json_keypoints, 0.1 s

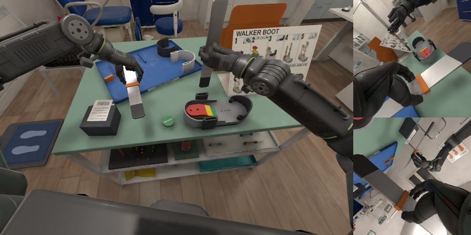R 587 -39 294, 96 28 0, -28 96 0, 35, tips 14 15 105, 20 62 105, 6 62 105, -9 36 47, -18 35 43. L 514 229 198, 1 -1 -100, -42 91 -1, 35, tips 13 -13 105, 19 -60 105, 6 -60 105, -8 -36 47, -18 -35 43. Base. Head 8 54. Camera 127 11 538, 58 8 -81, 14 -99 0
{"right": {"points": [471.3, -72.4, 294.1, 594.1, -65.4, 294.1, 578.9, -12.8, 293.9], "thumb": [13.6, 14.6, 104.6], "index": [20.3, 61.8, 105.5], "middle": [5.7, 62.0, 105.3], "ring": [-8.9, 35.6, 47.1], "little": [-18.5, 35.3, 43.0]}, "left": {"points": [512.8, 229.8, 318.4, 502.3, 253.9, 198.2, 525.0, 204.3, 198.7], "thumb": [13.0, -12.8, 104.5], "index": [19.4, -60.1, 105.1], "middle": [6.0, -60.0, 105.5], "ring": [-8.1, -36.2, 47.1], "little": [-18.3, -34.7, 43.1]}, "base": [0.0, 0.0, 0.000], "head": [0.138, 0.943]}

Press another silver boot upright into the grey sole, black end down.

{"right": {"points": [471.5, -74.6, 268.1, 592.3, -60.5, 267.7, 581.3, -22.2, 267.5], "thumb": [14.3, 36.6, 99.5], "index": [19.0, 51.6, 103.2], "middle": [5.2, 52.0, 102.3], "ring": [-9.1, 35.9, 47.0], "little": [-18.2, 35.4, 43.0]}, "left": {"points": [512.7, 230.0, 319.0, 505.1, 247.5, 198.9, 521.8, 211.1, 199.2], "thumb": [14.0, -35.7, 99.6], "index": [19.1, -49.3, 102.2], "middle": [5.2, -49.6, 102.1], "ring": [-8.2, -36.0, 46.8], "little": [-18.1, -34.8, 43.2]}}
